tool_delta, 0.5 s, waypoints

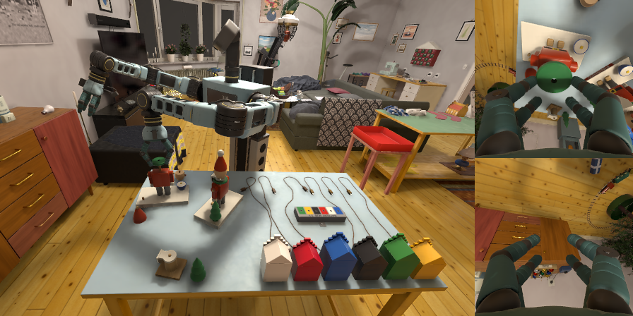R -641 304 903, -39 88 -26, 33 -13 -94, 40, tips 18 -28 131, 19 28 131, -19 27 131, -19 -27 131. L -276 413 687, 7 98 -20, 94 0 34, 47, tips 18 32 131, 19 -32 131, -19 -27 131, -19 27 131. Base. Camera 607, 2 49 87, 100 -5 0

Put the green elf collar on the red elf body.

R500500500500500500499t500500500i500500500m500500500r500501500 L502500517499500499486t500497500i500506499m500500500r500500500 B500500500
